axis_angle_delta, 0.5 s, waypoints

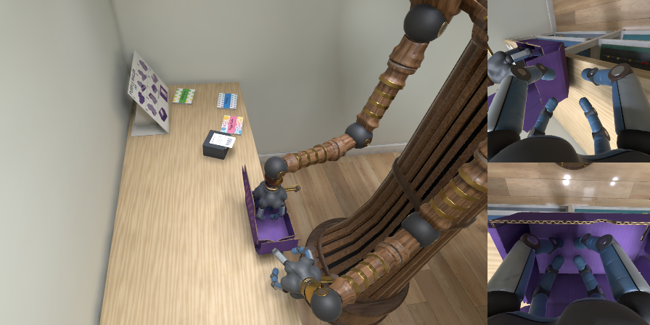R 584 -32 21, 1 0 -100, 69 72 1, 34, tips 0 -26 179, 27 0 179, 0 27 179, -27 0 179. L 576 223 87, 9 -74 -66, -62 48 -62, 73, tips 0 46 179, 47 0 179, 0 -46 179, -46 0 179. Base. Camera 846 663 1107, -14 -67 -73, -99 16 5

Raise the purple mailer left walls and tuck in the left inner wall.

right position: -0.2 -0.1 -1.0; rotation: 0.11 -0.99 0.05 0.5; gripper: 3.9; thumb: 0.0 -0.5 0.2; index: 1.0 0.0 0.5; middle: 0.0 0.0 0.0; ring: 0.0 0.0 0.0
left position: 0.2 -2.9 -0.2; rotation: -0.02 0.11 0.99 0.5; gripper: 7.3; thumb: 0.0 0.0 0.0; index: 0.0 0.0 0.0; middle: 0.0 -0.1 0.0; ring: 0.0 0.0 0.0
base: 0.0 0.0 0.0
